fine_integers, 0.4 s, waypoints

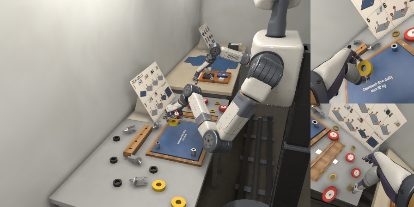R 428 -425 186, -24 0 -97, 97 2 -24, 96, tips 15 -12 123, 21 106 124, 4 106 125, -13 107 122, -28 104 102. L 499 7 108, 1 1 -100, -100 -3 -1, 35, tips 15 -12 125, 15 -79 125, 6 -46 63, -10 -43 56, -22 -42 51. Base. Camera 78 1219 847, 36 -82 -44, -92 -38 -4
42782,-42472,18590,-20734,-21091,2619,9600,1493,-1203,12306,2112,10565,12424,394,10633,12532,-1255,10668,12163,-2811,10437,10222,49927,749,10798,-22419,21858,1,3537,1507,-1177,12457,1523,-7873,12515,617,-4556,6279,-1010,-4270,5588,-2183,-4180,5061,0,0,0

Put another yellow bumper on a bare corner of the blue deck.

42780,-42465,18592,-20731,-21086,2600,9600,1492,-1200,12307,2113,10562,12425,393,10631,12533,-1256,10666,12164,-2812,10435,10223,55932,-9854,10016,-17495,26058,-134,2037,1619,-2605,12338,1637,-6543,12351,620,-4559,6271,-1023,-4299,5575,-2143,-4180,5054,2,-3,-3
